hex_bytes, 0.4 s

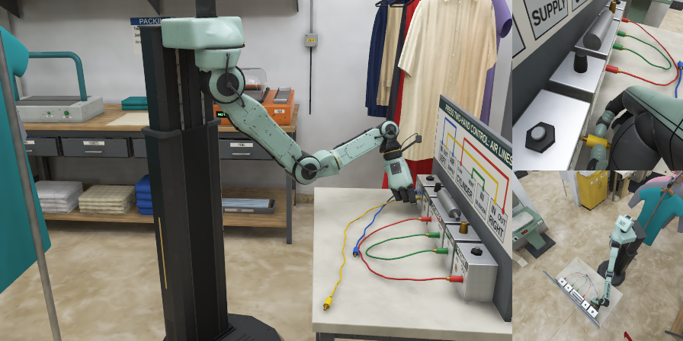R 538 672 1533, 41 90 17, -20 27 -94, 1, tips 20 41 128, 27 68 131, 8 54 76, -14 52 67. Base. Camera 707, -1 34 94, 100 2 0

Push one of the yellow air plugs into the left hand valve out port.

83E7F481E800800800FFF80C7F67FF7F880880B800800800800800800800800800
